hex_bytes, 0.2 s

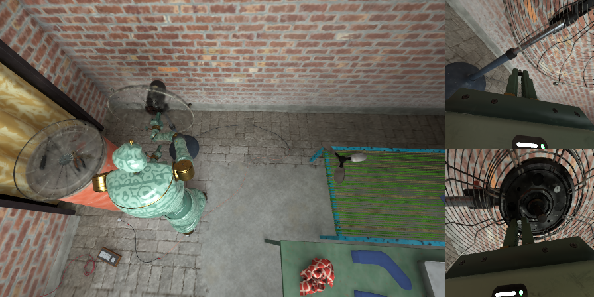R -594 1363 926, 2 -2 100, -22 -97 -2, 9. L -655 1638 754, 13 25 96, 74 -67 7, 9. Base. Camera 2359, -4 91 40, 100 4 0

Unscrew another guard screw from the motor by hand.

800800800800800800FFF800800800800800800FFF800800800
